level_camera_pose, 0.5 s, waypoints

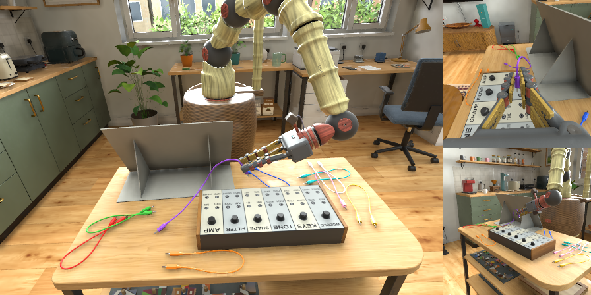R 61 398 620, -91 42 -1, -1 0 100, 10. Base. Camera 576, -2 48 88, 100 4 0
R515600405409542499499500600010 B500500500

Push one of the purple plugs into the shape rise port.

R514614406408539498497499600007
